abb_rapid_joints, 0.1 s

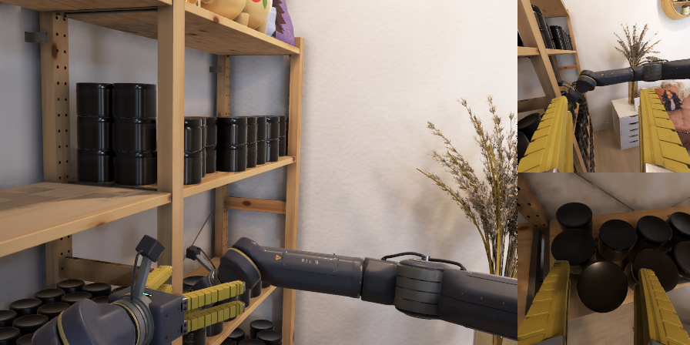R joints 84 7 -80 49 -144 61 21, 932 -16 1086, 72 17 -67, 22 -97 0, 101. L joints 53 55 -37 116 -72 38 -42, 585 161 1288, 37 -93 0, -93 -37 0, 104. Camera -63 588 1559, 77 -63 -12, -63 -78 2
T_ROB_R: MoveAbsJ [83.8,6.7,-79.6,48.8,-143.7,60.7,20.6], vmax, fine, tool0;
T_ROB_R: g_MoveTo 100.6;
T_ROB_L: MoveAbsJ [53.4,55.4,-37.0,116.1,-72.3,38.2,-42.4], vmax, fine, tool0;
T_ROB_L: g_MoveTo 103.9;

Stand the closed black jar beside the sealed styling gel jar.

T_ROB_R: MoveAbsJ [83.9,7.0,-79.7,49.5,-144.0,61.0,20.9], vmax, fine, tool0;
T_ROB_R: g_MoveTo 100.4;
T_ROB_L: g_MoveTo 103.8;
